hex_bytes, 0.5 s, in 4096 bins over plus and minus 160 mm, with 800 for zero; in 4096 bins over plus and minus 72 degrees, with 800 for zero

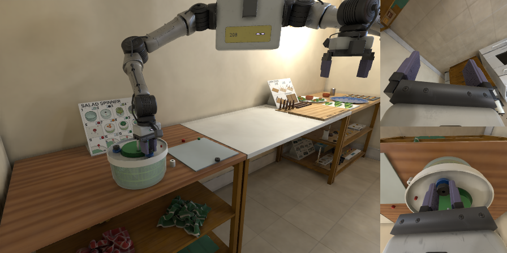R -166 336 725, 0 100 1, -70 0 -71, 25. L 476 53 652, 0 100 0, 98 0 -18, 94. Base. Camera 498, 0 32 95, 100 1 0

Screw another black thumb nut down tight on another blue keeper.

8008008007FF7FF741924800800800800800800000800800800
